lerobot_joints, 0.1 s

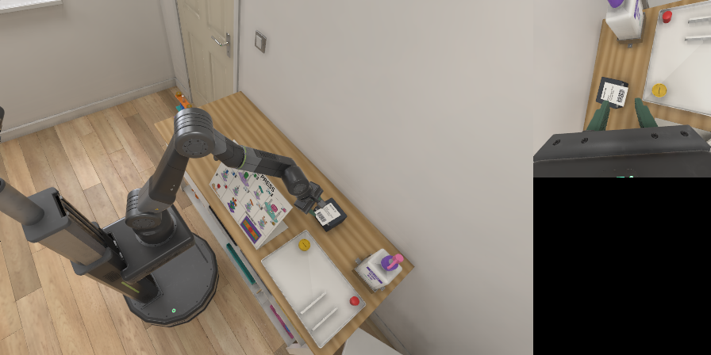R joints 26 37 80 -13 29 -116, 601 -367 1034, 44 -35 -83, -89 -23 -38, 44. Torso joints 462. Base. Camera 73 -548 1928, 42 38 -83, 78 -61 11
{"j1.pos": 26.3, "j2.pos": 37.0, "j3.pos": 80.4, "j4.pos": -13.5, "j5.pos": 29.4, "j6.pos": -115.8, "grip.pos": 40, "t1.pos": 462.0, "forward.pos": 0.0, "left.pos": 0.0, "turn_left.pos": 0.0}

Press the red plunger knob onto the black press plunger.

{"j1.pos": 31.8, "j2.pos": 43.4, "j3.pos": 74.5, "j4.pos": -14.1, "j5.pos": 28.2, "j6.pos": -126.1, "grip.pos": 40, "t1.pos": 461.9, "forward.pos": 0.0, "left.pos": -0.1, "turn_left.pos": 0.0}
